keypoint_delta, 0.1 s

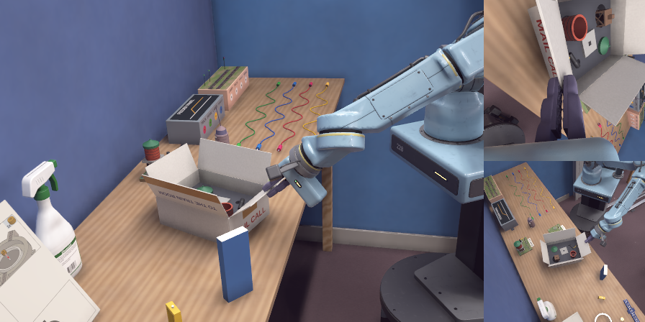R 17 528 953, -68 68 26, -57 -72 39, 3. Base. Camera 642, -3 44 90, 100 8 0

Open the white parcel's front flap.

R468470519570552455515528490 B500500500
